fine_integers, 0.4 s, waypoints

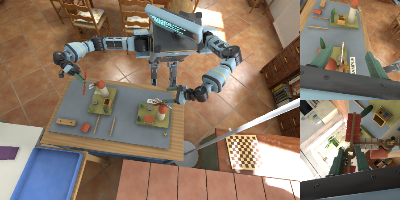R 335 -659 1038, 67 64 -38, -53 5 -85, 25. L 504 -129 1066, -34 -80 -50, -92 40 0, 74. Base. Camera 925 -321 1862, -44 9 -89, 12 99 4
33458,-65924,103843,-16132,11330,-2577,2462,50439,-12879,106581,11895,-18142,6948,7403,0,0,0

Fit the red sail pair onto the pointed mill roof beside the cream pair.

29541,-67404,98708,-15315,10309,-2291,73,50454,-12882,106564,11881,-18164,6944,7403,4,3,1
